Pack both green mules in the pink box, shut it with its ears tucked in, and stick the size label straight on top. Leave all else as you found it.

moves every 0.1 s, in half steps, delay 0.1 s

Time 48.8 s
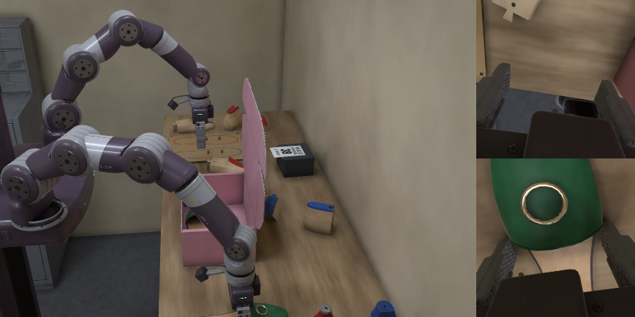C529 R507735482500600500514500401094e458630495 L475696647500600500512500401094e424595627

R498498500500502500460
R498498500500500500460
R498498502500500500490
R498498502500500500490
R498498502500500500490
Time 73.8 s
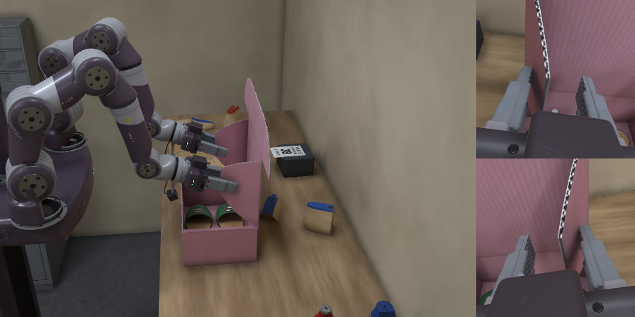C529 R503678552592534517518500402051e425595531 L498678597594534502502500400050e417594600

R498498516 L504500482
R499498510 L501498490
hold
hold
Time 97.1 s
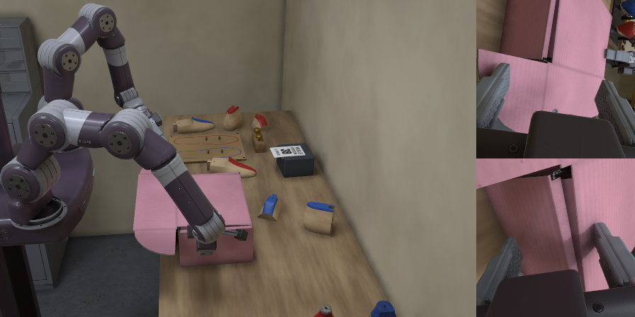C529 R484712537490567574495426567080e447619502 L449692619558555440507424436094e403593640

L496530500
L496530500
L496530496
L497530490
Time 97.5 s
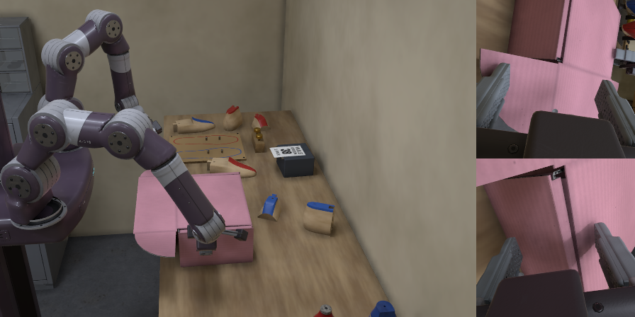C529 R484712537491567574495426567080e447619502 L449698618559555441507424436094e406599644

L498528484
L498524480
L498522478
L499522476
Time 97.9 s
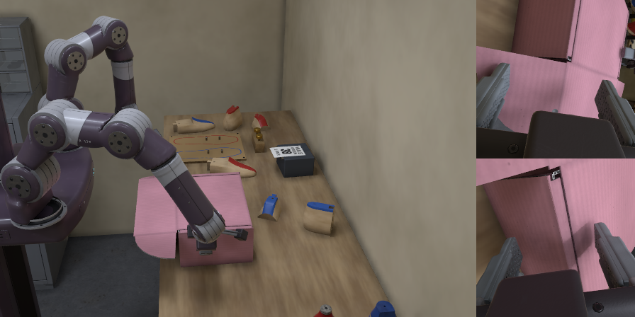C529 R484712537491567574495426567080e447619502 L449704615559555441507424436094e410604644

L501520476
L501516476
L500510480
L498504484
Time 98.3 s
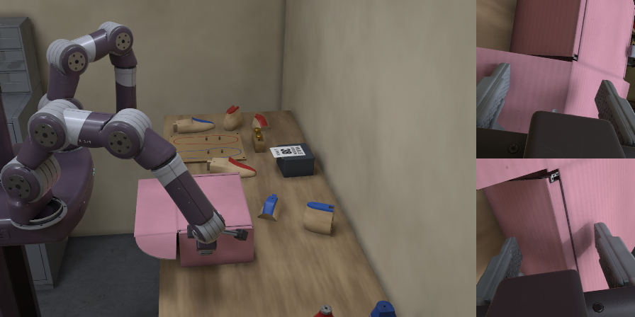C529 R484712537491567574495426567080e447619502 L449708610559555441507424436094e413607643

hold
hold
hold
R499486490500500500514
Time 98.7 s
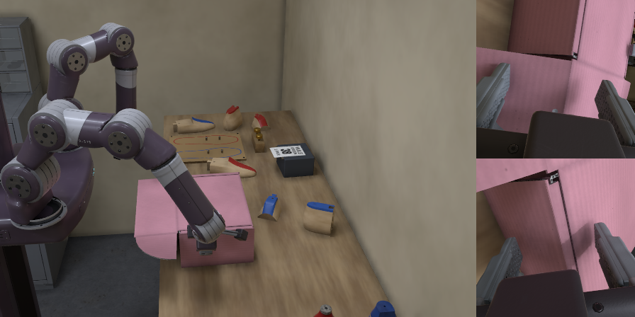C529 R484712537491567574495426567080e447619502 L449708609559555441507424436094e413607643

R500472478
R502460468500506504500
R502452464499514512500
R500450464500522518500
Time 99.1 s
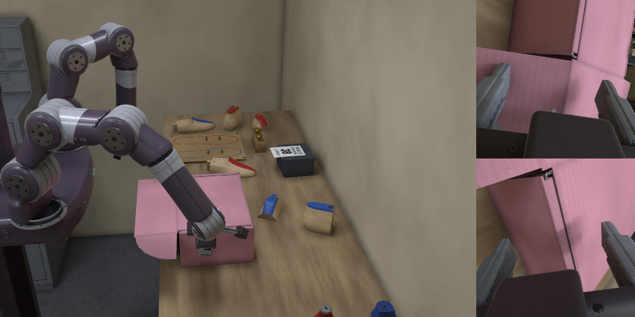C529 R484704531492567574502426567094e444614499 L449708609559555441507424436094e413607643

R498452468500526520500
R493456471500528522500
R493460475499528524500
R492468481499528524500
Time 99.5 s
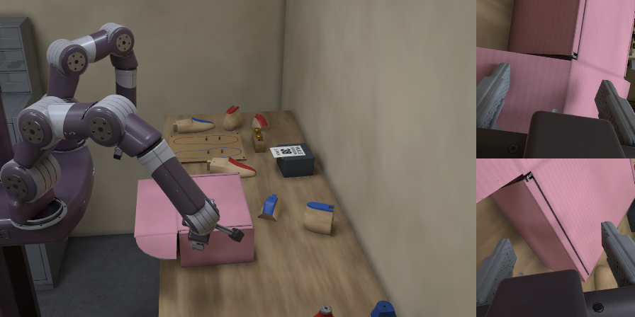C529 R484696525496566575524428565094e441609496 L449708609559555441507424436094e413607643

R494474485501528524500
R493476487501528524500
R493478487501528524500
R493480487504528523500
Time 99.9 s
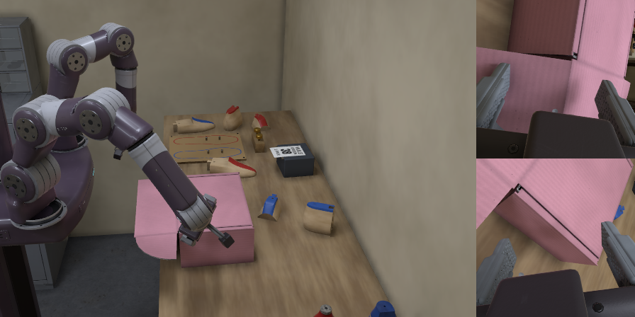C529 R482690522501566575552435556094e436604494 L449708609559555441507424436094e413607643

R491482487504528523500
R491484487503528525500
R491484489503528525500
R491486493502528522500
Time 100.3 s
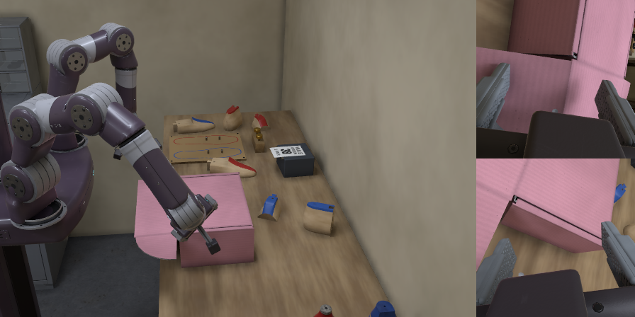C529 R481687519506564577573445541094e433601493 L449708609559555441507424436094e413607643

R491488495502528522500
R489492495503528525500
R489490495503528525500
R488492497504528523500 L498500498
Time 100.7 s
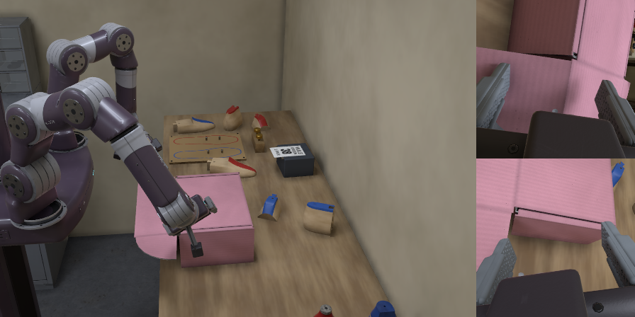C529 R479685518511564576588459522094e430598493 L449708609559555441507424436094e413607643

R486494498504528523500
R486494498505528523500
R486494498507526525500
R486494498509526523500
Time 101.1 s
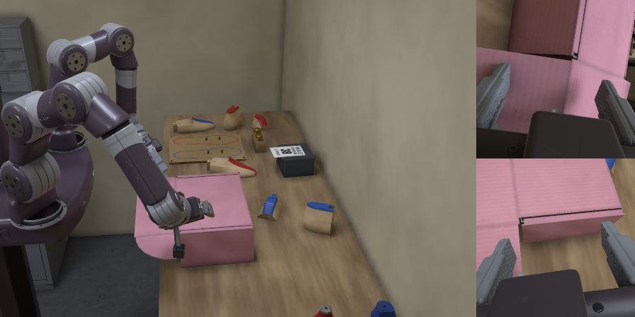C529 R477684518515564576597474502094e427595493 L449708609559555441507424436094e413608643

R484494498509528523500
R484494498507528523500
R482496498507526525500 L498498500
R482496500509526523500
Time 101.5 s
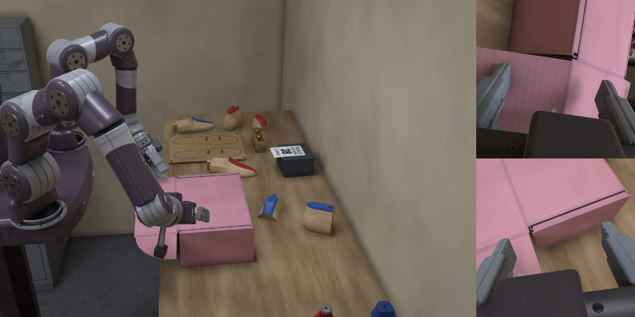C529 R474683517520562576598492480094e424593493 L449708609559555441507424436094e413608643

R482496500509526523500
R484496500509528523500
R484498500507528523500
R482498500507526523500
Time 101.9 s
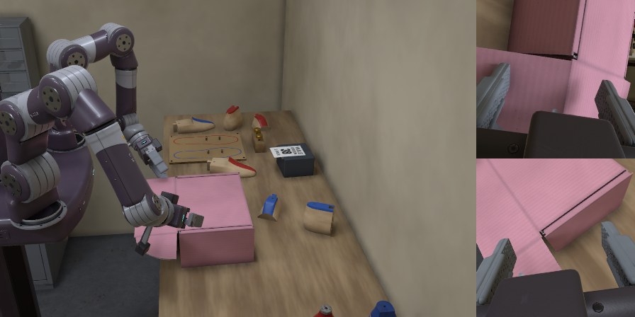C529 R470683517525561575591510461094e421591493 L449708609559555441507424436094e413608643

R482498500509526523500
R484498500511526525500
R486498500511526523500
R486500500511526523500
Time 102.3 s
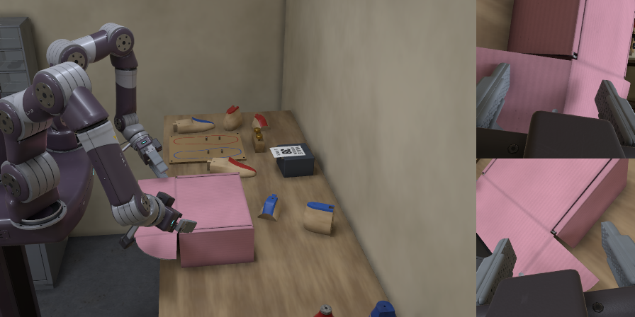C529 R467683518529560575578529445094e419590493 L449708609559555441507424436094e413608643

R486502502513526524500
R486502502514524522500
R486504502514524522500
R488506503513526524500
